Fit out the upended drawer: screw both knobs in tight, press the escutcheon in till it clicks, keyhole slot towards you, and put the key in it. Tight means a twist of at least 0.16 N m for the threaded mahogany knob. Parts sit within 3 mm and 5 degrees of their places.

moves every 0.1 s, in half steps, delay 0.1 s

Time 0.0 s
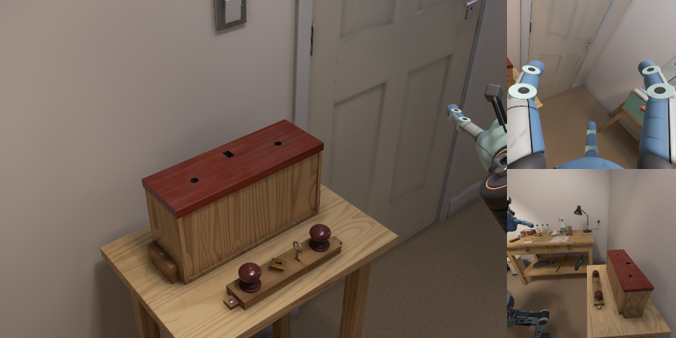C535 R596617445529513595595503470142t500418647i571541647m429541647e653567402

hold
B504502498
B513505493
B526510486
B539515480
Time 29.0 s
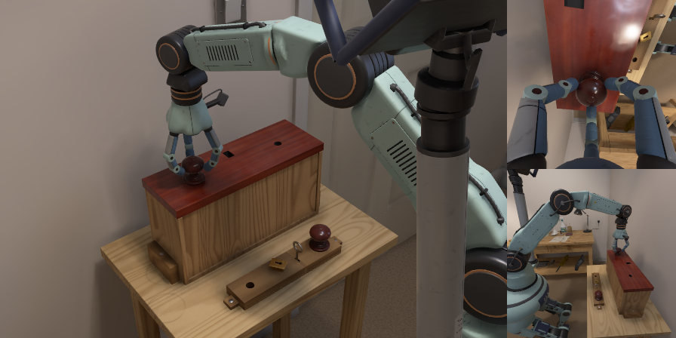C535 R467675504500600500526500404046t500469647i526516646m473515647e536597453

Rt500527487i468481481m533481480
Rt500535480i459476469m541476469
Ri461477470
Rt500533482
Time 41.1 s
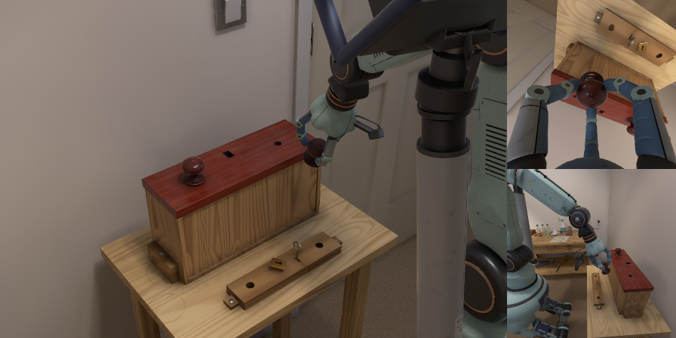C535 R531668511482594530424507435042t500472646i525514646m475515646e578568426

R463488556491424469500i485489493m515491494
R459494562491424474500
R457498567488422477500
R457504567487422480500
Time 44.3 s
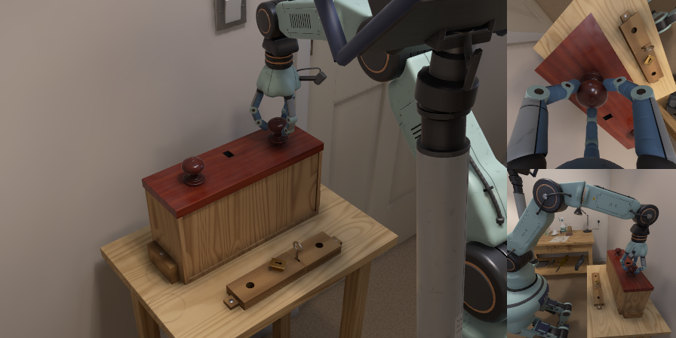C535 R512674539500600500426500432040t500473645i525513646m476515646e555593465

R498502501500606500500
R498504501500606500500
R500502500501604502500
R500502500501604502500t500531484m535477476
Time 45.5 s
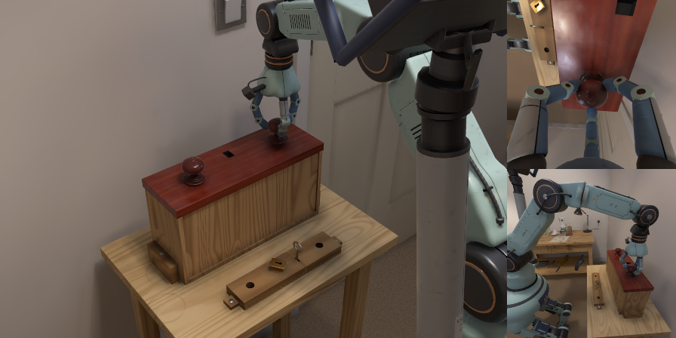C535 R512675539500600500497500600039t500473645i524513646m476514645e555593465

R501500502500604500500
R501500502500604500500
R501502502500606500500
R501502502500606500500
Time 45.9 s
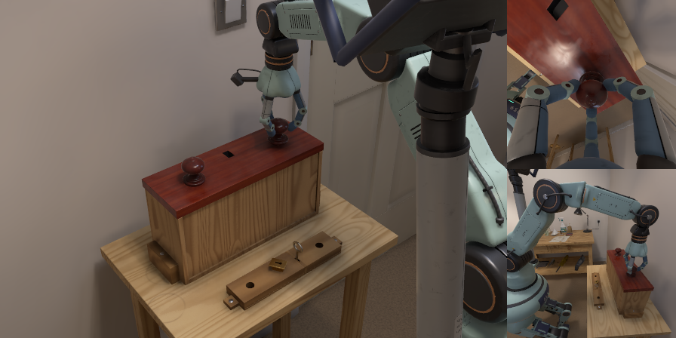C535 R512675539500600500576501565039t500473645i524514646m476514645e555593466

R501502502502604499500
R501502502502604499500
R501500502500606500500
R501502502500606500500
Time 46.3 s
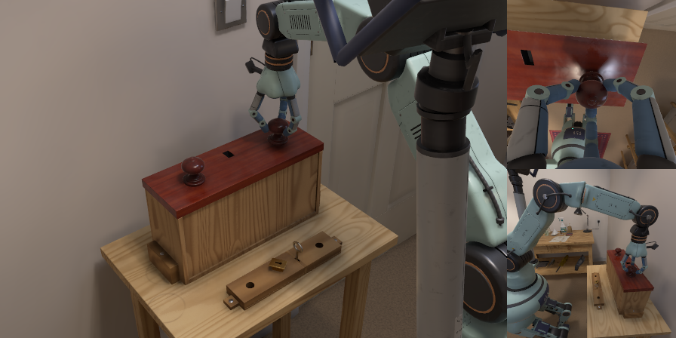C535 R512675539500600500600500492039t500473645i524514646m476514645e555593465

R501502502500604500500
R500502500500604500500i464478475m534478477
R500502500500594500500
R500502500500556500500
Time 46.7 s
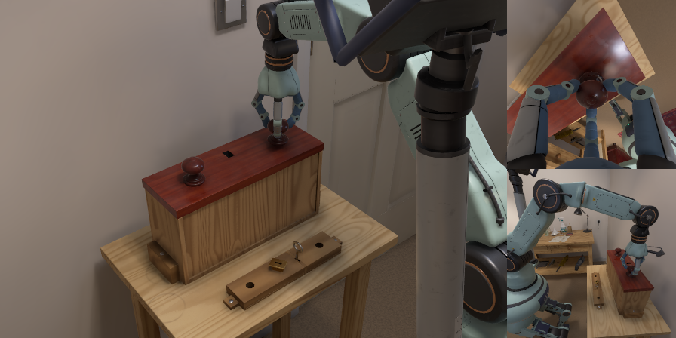C535 R512675539500600501574501432039t500473645i524514646m476514645e555593465

R500500500500520500500
hold
hold
Rt500522490i473483485m525483486
R500502500497494499500t500507498i491495497m508495497
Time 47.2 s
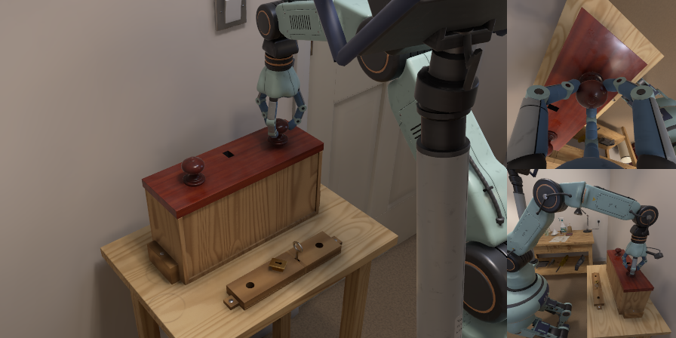C535 R512675539500600501567501426040t500473646i524514646m476514646e555593465

R500502500497456499500t500499500i501500500m499501500
R500502500500414500500t500497500i503501500m498502500
R500502500500392500500t500495500i505502500m497503500
R500498500500388500500t500494500i506503500m496503500
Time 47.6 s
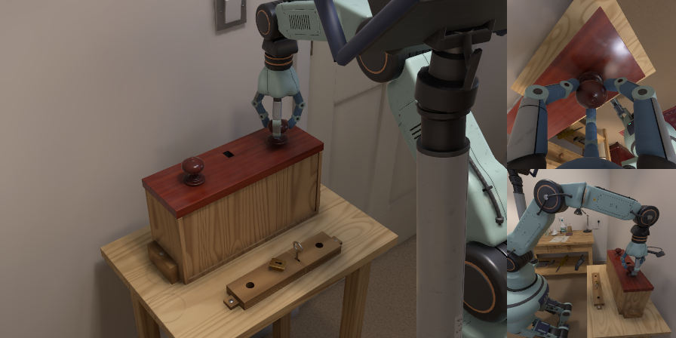C535 R512675539500600500592500461045t500470646i526515646m473515646e555594466

R500498500500390500500i504503501
R500498500500390500500
R500500500500388500500t500499501m499501501
R500500500500388500500
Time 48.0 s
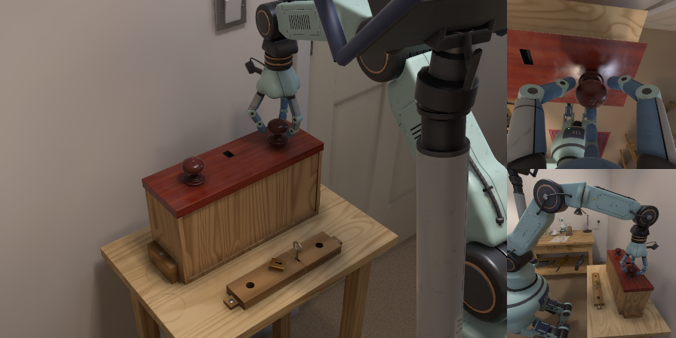C535 R512675539500600500591500543055t500464646i531518647m469518646e555593465

R500500500498390501500
R500500500498392501500
R501500502500390500500
R500498500500390500500
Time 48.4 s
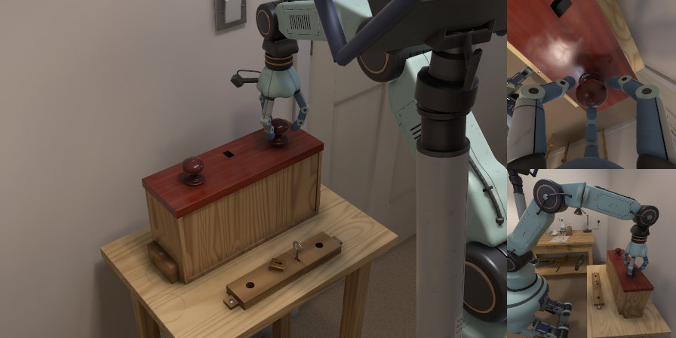C535 R512675540500600500519500598056t500464647i531518647m469518647e555593466

R500498500500390500500
R500500500500390500500
R500500500500390500500
R500500500500390500500
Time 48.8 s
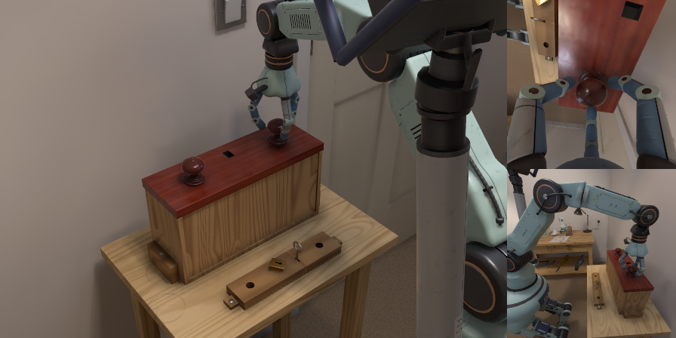C535 R512675539500600500440500580056t500464647i531518647m469518647e555593466

R500500500500392500500
R500500500499390498500
R500498500499388498500
R500500500500390500500t500506500i495497500m505497500
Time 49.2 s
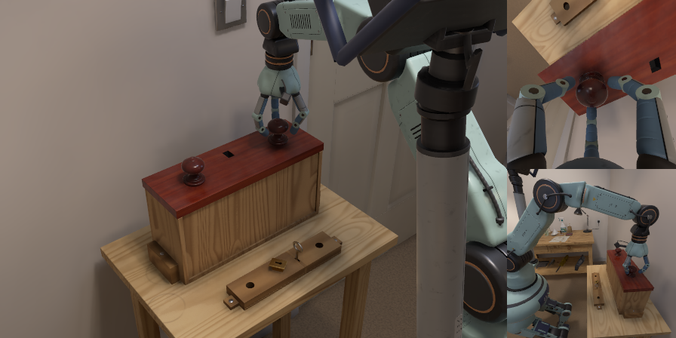C535 R512674539500600500402500520056t500464647i531518647m469518647e555594466

R500500500500390500500
R500498500500396500500t500506500i495497500m505497500
R500500500500434500500t500504499i495497499m505497499
R500500500500484500500t500513495i484490493m516491493
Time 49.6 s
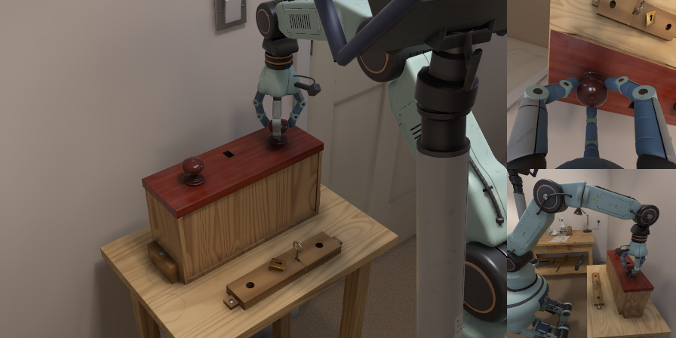C535 R512674539500600500417500444045t500470647i526516647m474515647e555593466

R500500500500540500500t500521491i475484486m525486486
R500500500500586500500m524486487
R500498500500608500500t500518493i476486488m522487489
R500498500500610500500
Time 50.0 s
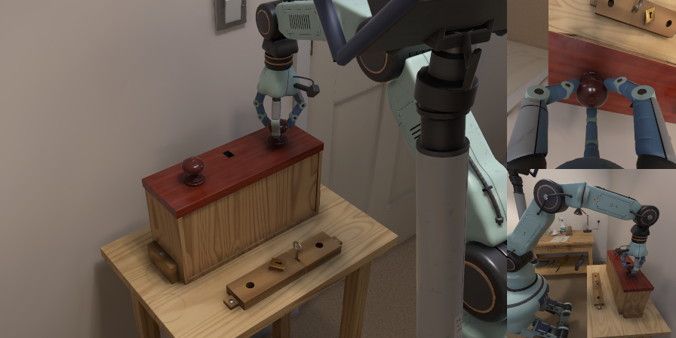C535 R512675539500600500400500492040t500472646i525514646m476514645e555594466

R500498500500610500500t500519492
R500498500502612499500m522487489
R500498500502610499500
R500498500501610502500
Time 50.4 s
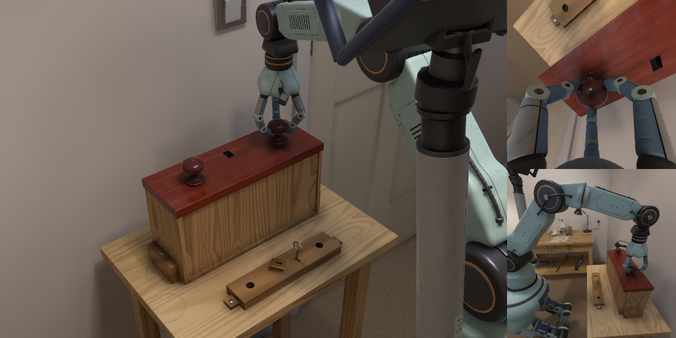C535 R512675539501600500427501569040t500472646i525514646m476514646e555594466

R500498500501610502500
R498498501500610500500
R498498501500610500500
R498498501502610499500
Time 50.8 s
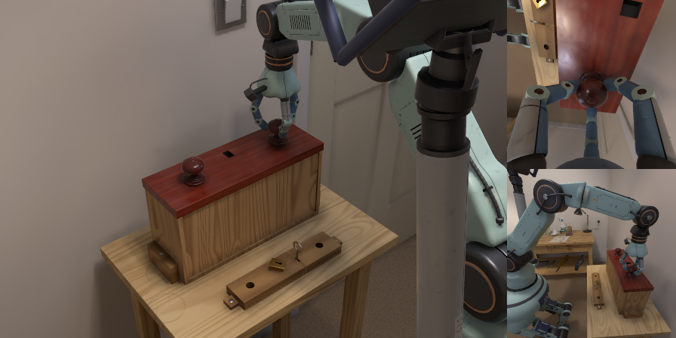C535 R512675539500600499491501600040t500472646i525514646m476514646e555594466

R500498500502612499500
R501498502500610500500
R501498502500610500500
R501498502502610499500
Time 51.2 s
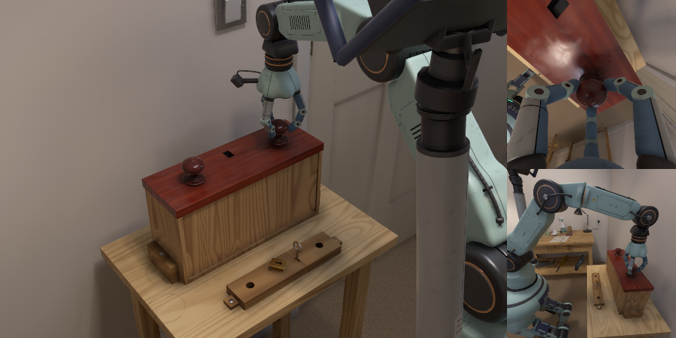C535 R512675539500600499568500573040t500472646i525514646m476514646e555594466

R501498502502610499500
R501498502500610500500t500518493i478487489
R501498502500610500500
R501498502502610499500
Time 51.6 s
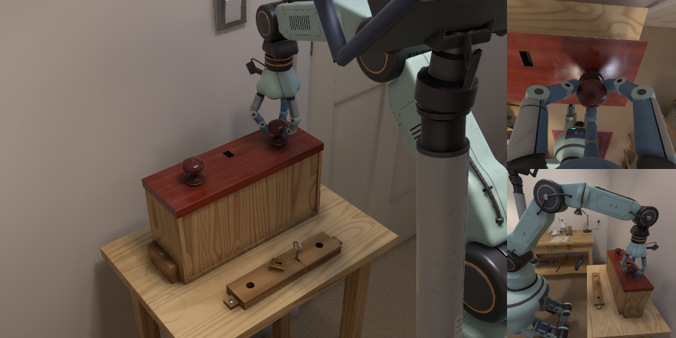C535 R512675539500600500599500489040t500472646i525515646m476514646e555594466

R501498502502610499500
R501498502500602500500m522488490
R501498502500566500500
hold
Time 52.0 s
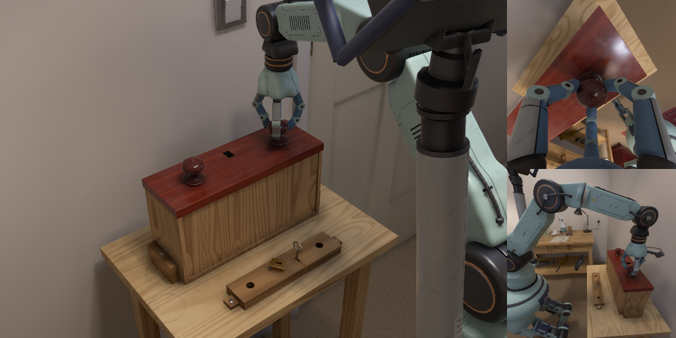C535 R512675539500600500572500430040t500472646i524515646m476514646e555594466

hold
R503496501500500500500t500516494i480486490m521488490
Rt500512495i484489493m516491493
Rt500504498i494496498m506497498
R501498502500494500500t500499500i501501500m499501500
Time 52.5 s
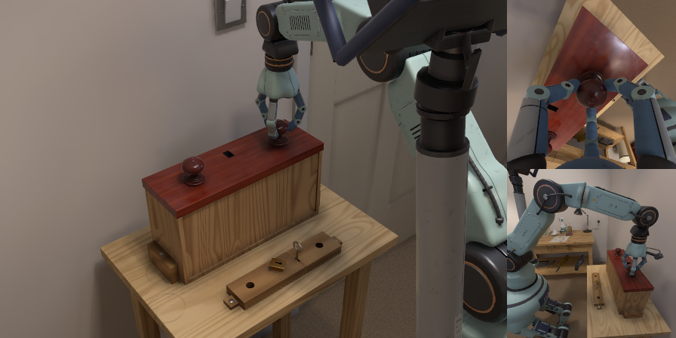C535 R512675539500600500568500427042t500471646i525515646m475515646e555593466

R501498502500456500500t500497500i502502500m498502500
R500498500499412498500t500496500i504502500m497502500
R502500499499392498500t500494500i505502500m496503500
R500500500500388500500i504501500
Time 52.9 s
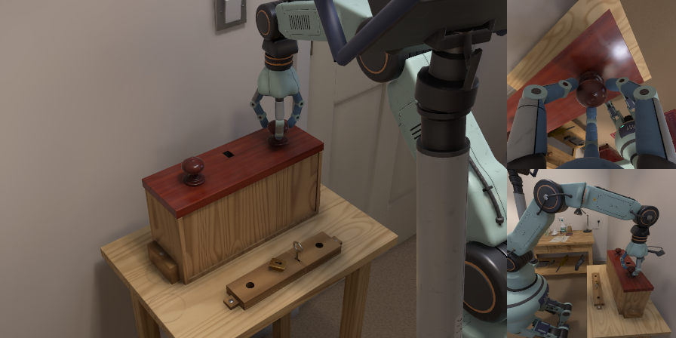C535 R512675540500600500598500483053t500466646i529518646m470517646e555594466

R500500500500390500500
R500500500500390500500
R500500500500390500500
R500500500500390500500
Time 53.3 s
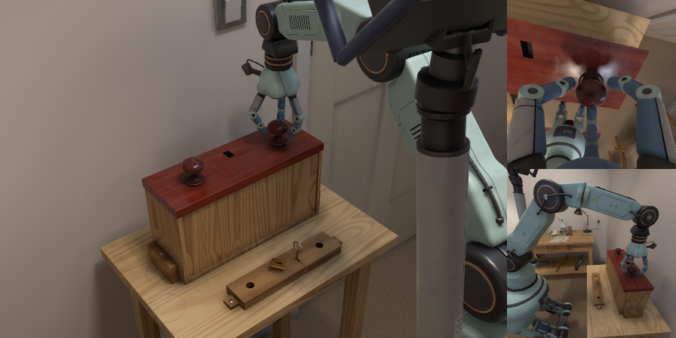C535 R512675540500600500585500553056t500464646i531518646m469518646e555594466

R500500500498390501500
R500500500498390501500
R500500500500390500500
R500500500500390500500
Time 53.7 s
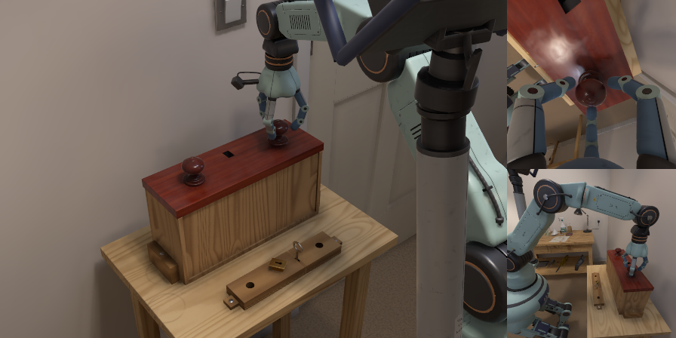C535 R512675540500600500508500600056t500464646i531518646m469518646e555594466

R500500500500390500500
R500500500500388500500
R500500500500388500500
R500500500500392500500
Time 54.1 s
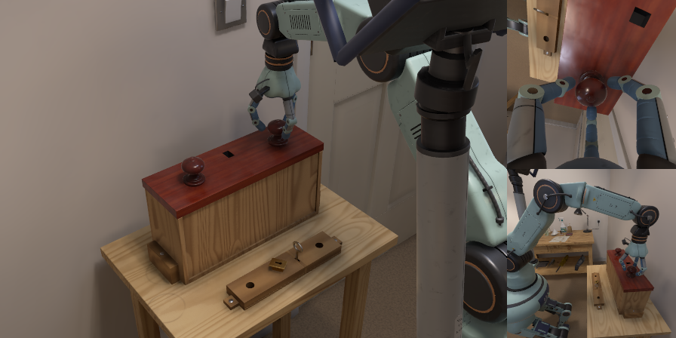C535 R512675540500600500431500573056t500464646i531518646m469518646e555594466

R500500500500390500500
R500500500500388500500
R500500500500388500500
R500500500500390500500t500504500i496498500m504497500
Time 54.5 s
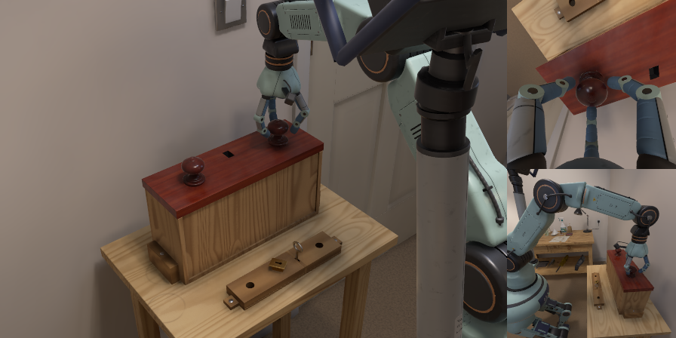C535 R512675540500600500400500508056t500464646i531518646m469518646e555594466

R500500500500392500500
R500500500502398499500i496498500m504497500
R500500500502434499500t500504500i496498500m504498500
R499500498500482500500i501500500
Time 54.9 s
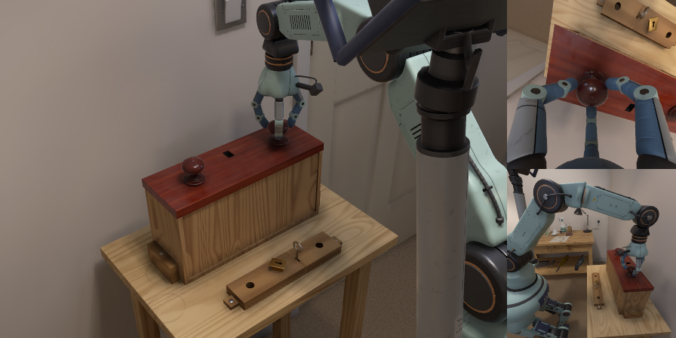C535 R512675540500600500418500443047t500469646i527516647m473515647e555593466

R500500500500542500500t500499501i499499500m501500500
R500500500500588500500t500512496i482489493m517490493
R500500500500606500500t500525489i467481481m532481481
R500500500500610500500t500531484i462478474m537478474
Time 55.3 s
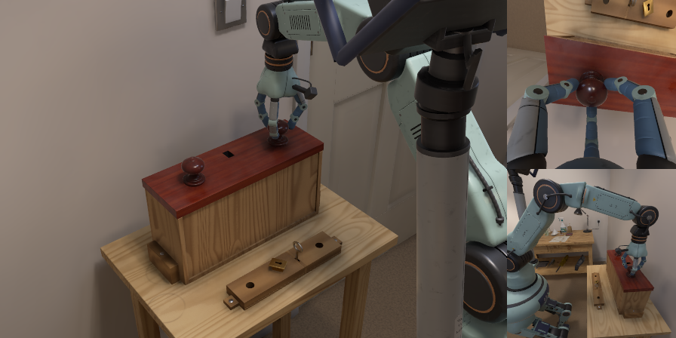C535 R512675539500600500400500491041t500471646i525514646m476514646e555594466

R502500499500612500500t500527487i466481479m532481479
R502498499500612500500t500523489i469483482m529483482
R500498500500610500500t500521490i472484484m527484484
R500498500500610500500t500520491i473485485m525485485
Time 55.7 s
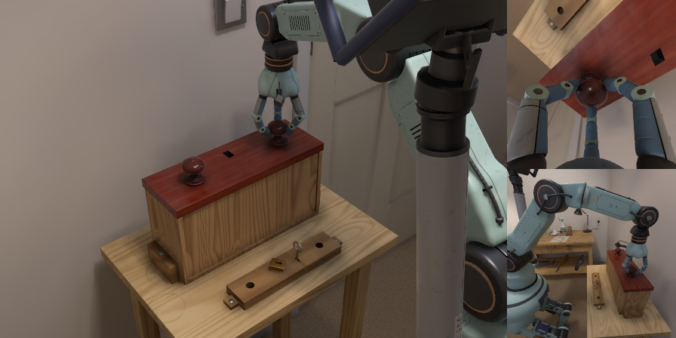C535 R512676540500600500427500568040t500471645i525514646m477513646e555594466

R500498500500610500500t500519492i474485486m525486486
R500498500500610500500
R500498500500610500500i474486486
R500498500501608502500
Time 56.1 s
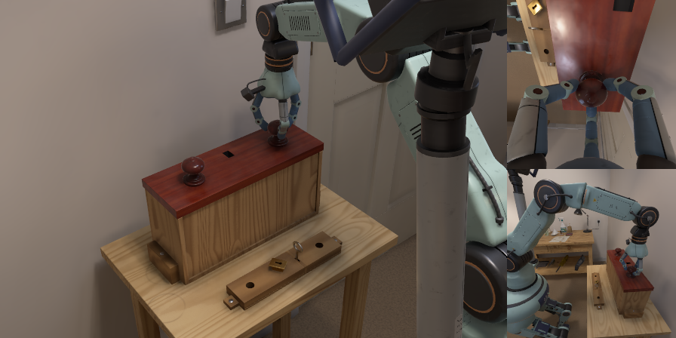C535 R513676539500600500501500600040t500471646i525514646m477513646e555594466

R498498501501610502500
R498498501500612500500
R498498501500612500500
R498498501502608499500
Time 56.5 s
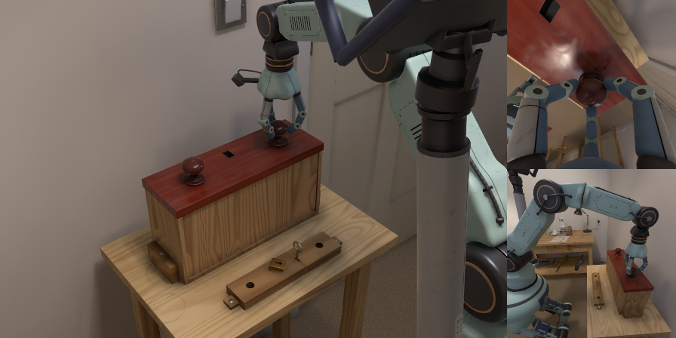C535 R513676539500600500575500566040t500471646i525514646m476513646e555594466

R498498501502610499500
R499498503500612500500
R499498503500610500500
R499498503500610500500
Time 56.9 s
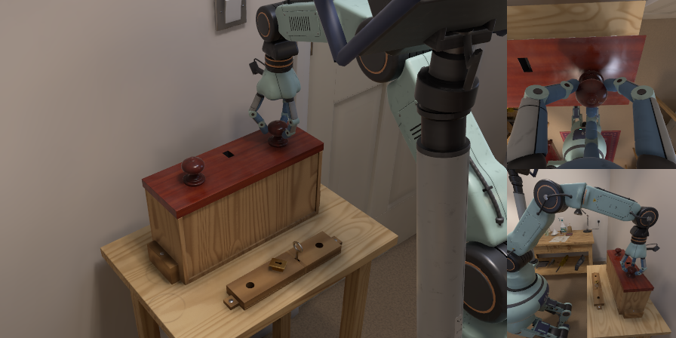C535 R512676539500600500599500489040t500471645i525514646m476513646e555594466

R499498503502610499500t500520491i474484485m526485485
R501498502502602499500
R501498502500564500500
R501498502500524500500
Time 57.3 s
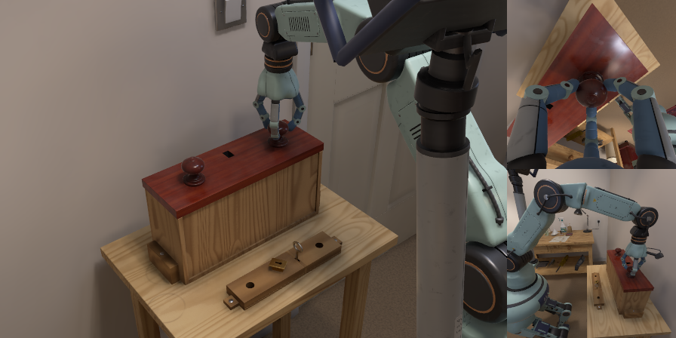C535 R512676539500600499569499428040t500472645i525514646m476513646e555594466

Rt500521491i473484484m527484484
hold
Rt500516493i479487489m521488489
Rt500506498i492495497m508496497
R501498502500494500500t500499500i501500500m499500500
R501498502500456500500t500497500i503501500m498501500
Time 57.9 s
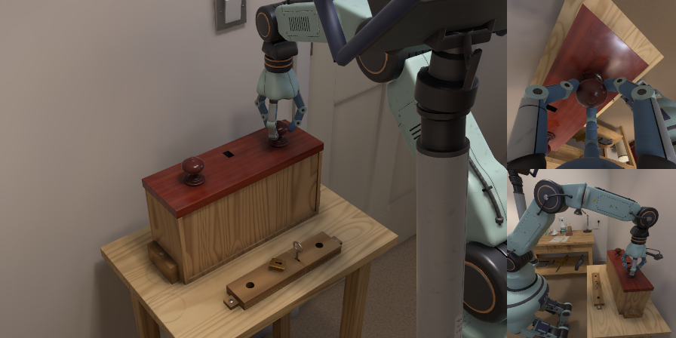C535 R512676539500600500569500428042t500471645i525515646m476514646e555594466

R501498502500412500500t500496500i504502500m497502500
R501498502500394500500i503501500
R500500500500392500500t500499500
R500502500500392500500
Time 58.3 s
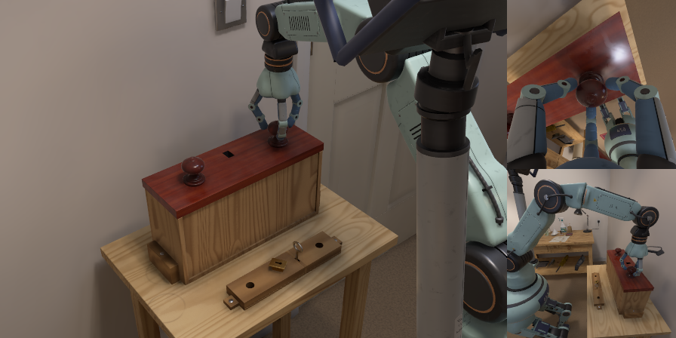C535 R512676539500600500600500493050t500467646i529517646m472516646e555594466

R500500500500390500500m499501500
R500500500500390500500t500499500i501501500m498501500
R500500500500390500500m498501500
R500500500498390501500t500498501i501501500m498501500
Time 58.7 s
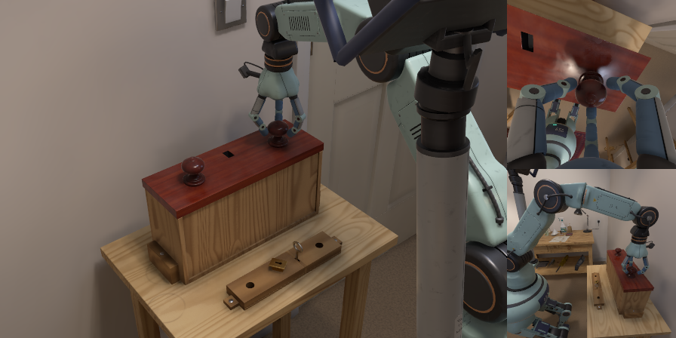C535 R512676540500600500579499561052t500466646i530517646m471517646e555594466

R500500500498392501500t500498501
R500500500500392500500i501500500
R500500500500392500500
R500500500500390500500
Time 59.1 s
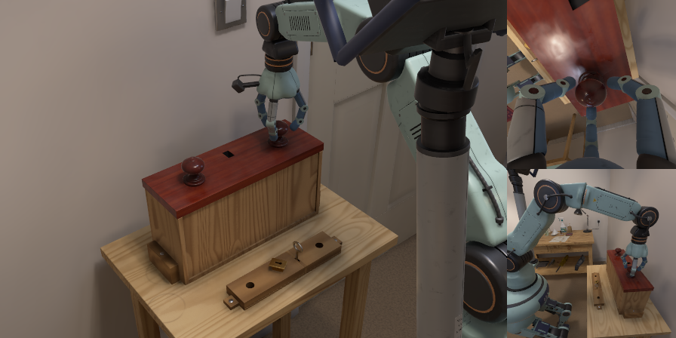C535 R512676539500600500499500600055t500464647i531518646m469518646e555594466

R500500500500390500500
R500500500500392500500
R500500500500390500500
R500500500500390500500
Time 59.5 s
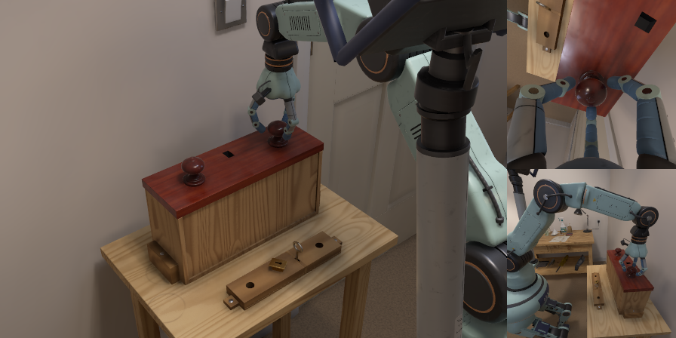C535 R512676540500600500433500574055t500464647i531518646m469518646e555594466

R500500500499390498500
R500500500499390498500
R500500500500390500500
R500500500500390500500
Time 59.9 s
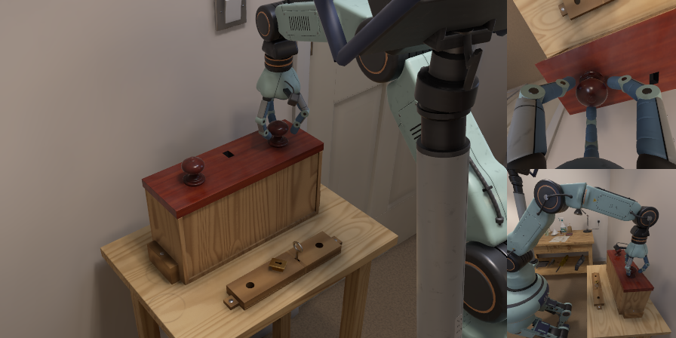C535 R512676540500600500400500500055t500464647i531518646m469518646e555594466

R500500500500390500500
R500500500500392500500
R500500500500392500500t500505500i496498500m504498500
R500500500500390500500
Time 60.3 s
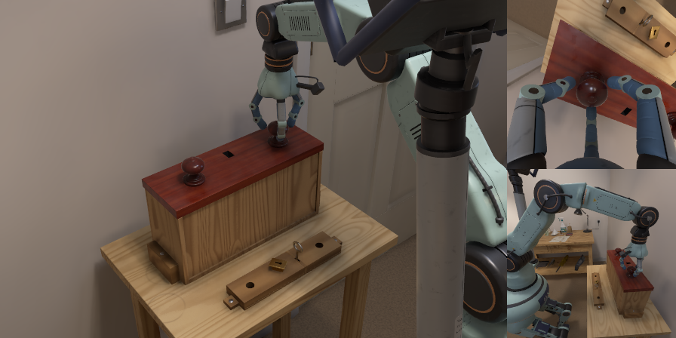C535 R512676540500600500433500426055t500465647i531518646m469518646e555594466

R500500500500398500500t500505500
R500500500500438500500t500504500i496498500m504498500
R500500500500476500500t500503499i496497499m504498499
Rt500514495i482490493m518490493
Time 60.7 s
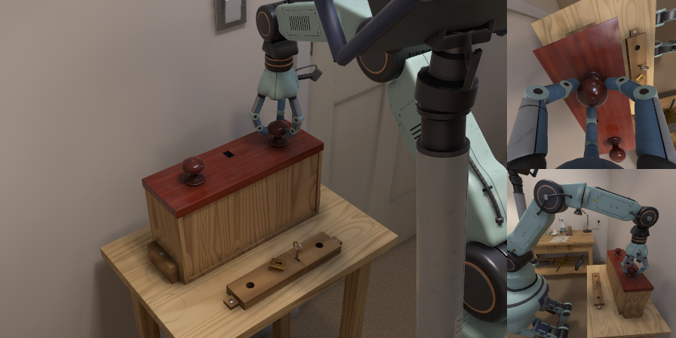C535 R512676540500600500485500401045t500471647i527516646m473515646e555594466

Rt500525488i470482482m531483482
Rt500531483i463478474m538479474
Rt500529485i464479476m536480476
Rt500527486i465480477
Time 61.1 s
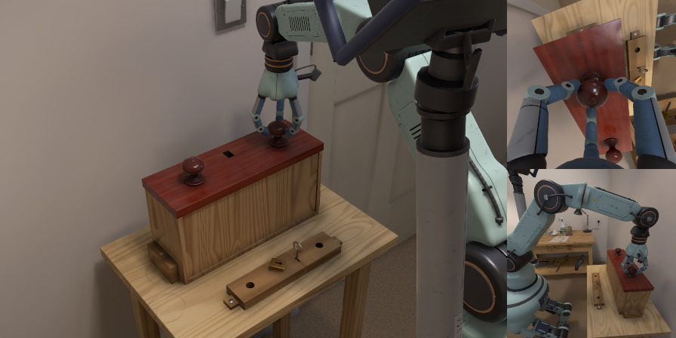C535 R512676540500600500486500401040t500473645i525514645m475514645e555594466

hold
Rm535481477
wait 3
R501494497
hold
hold
R502494499500546500500
R502494499500592500500
R501494497500610500500
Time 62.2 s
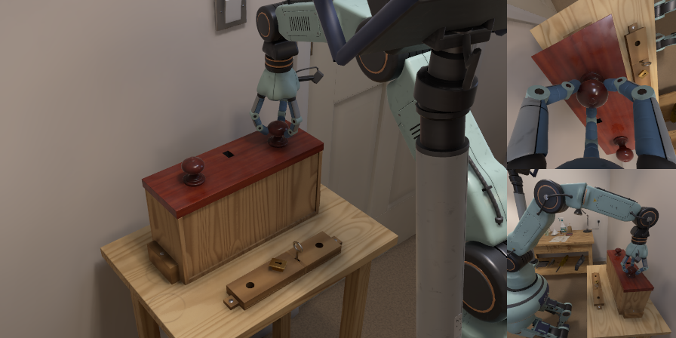C535 R512676540500600500445500417040t500473645i525514645m475514645e555594466

R499494498500610500500
R499494498500610500500
R499494498500610500500
R500494500500608500500
